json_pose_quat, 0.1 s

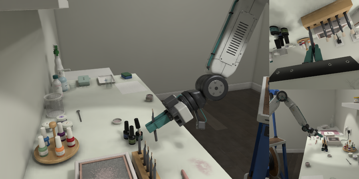R 627 580 869, 64 59 -50, -64 77 9, 8. Camera 358 1107 1222, 49 -80 -36, -86 -51 -3
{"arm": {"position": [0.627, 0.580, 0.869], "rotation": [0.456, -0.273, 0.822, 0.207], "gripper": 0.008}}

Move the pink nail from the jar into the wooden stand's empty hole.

{"arm": {"position": [0.619, 0.599, 0.867], "rotation": [0.489, -0.310, 0.788, 0.211], "gripper": 0.000}}
